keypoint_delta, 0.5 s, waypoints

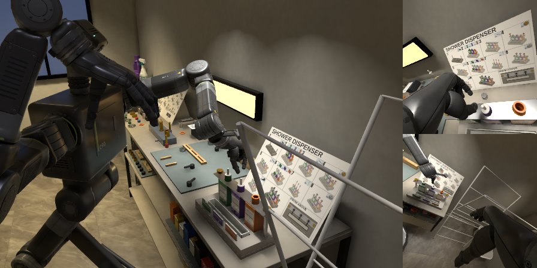R -158 189 548, 0 100 0, 97 0 24, 96, tips 15 -12 123, 21 106 124, 4 106 125, -13 107 122, -28 104 102. L 129 519 957, 17 98 -7, -66 6 -75, 10, tips 15 -29 124, 15 -64 126, 6 -44 73, -10 -40 66, -22 -39 59. Base. Camera 736, -1 37 93, 100 2 0

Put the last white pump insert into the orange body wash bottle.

R500500501499499500499499500t500500500 L517507683508500511494500510t500500500i500500500m500501501r500500500l500500500 B500500500
